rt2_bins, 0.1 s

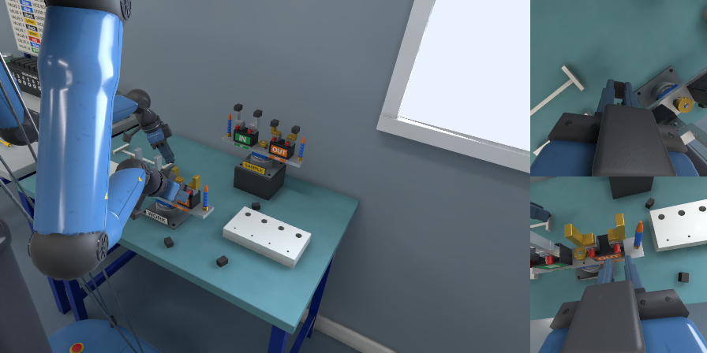R 323 -166 149, 71 0 -70, 1 -100 0, 23. L 503 24 122, 26 -27 -93, -73 -69 0, 18. Base. Camera -326 -715 779, 77 34 -55, 46 -88 10

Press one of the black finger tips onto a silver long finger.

0 128 128 128 128 128 128 191 121 130 138 127 128 140 251 128 128 128
